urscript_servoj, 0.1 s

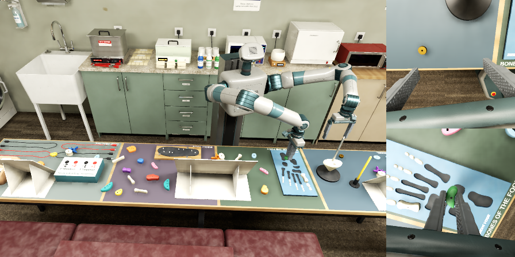R joints 116 2 -119 91 -62 65 -4, 573 62 100, -1 -1 -100, -98 19 1, 19. L joints 125 58 -122 105 106 -84 27, 565 394 163, 1 -1 -100, -24 -97 1, 128. Torso joints 586. Base. Camera 1439 -879 1178, -74 28 -61, 34 94 2
servoj([2.0191, 0.0425, -2.0845, 1.5876, -1.0749, 1.1333, -0.0669]) # right
rq_move(217) # right
servoj([2.1777, 1.0180, -2.1292, 1.8318, 1.8580, -1.4585, 0.4698]) # left
rq_move(0) # left
set_torso([0.586])
set_base([0.000, 0.000, 0.0000])

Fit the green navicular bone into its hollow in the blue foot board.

servoj([1.9478, -0.0654, -2.0853, 1.4287, -1.0812, 1.1299, -0.0478]) # right
rq_move(255) # right
servoj([2.1835, 1.0273, -2.1292, 1.8266, 1.8545, -1.4744, 0.4579]) # left
set_base([0.000, 0.000, 0.0002])
